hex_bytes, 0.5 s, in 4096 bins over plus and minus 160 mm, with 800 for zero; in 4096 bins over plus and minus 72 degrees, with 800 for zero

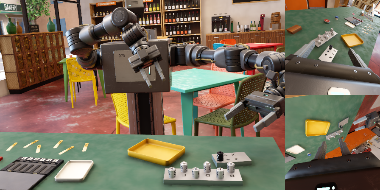R 34 185 971, 32 74 -58, 92 -38 2, 40. L 274 288 790, -84 39 -37, -41 0 91, 110. Camera 408, -2 23 97, 100 7 0

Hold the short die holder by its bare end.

9377229A8800800800A275F58028DF800800800000
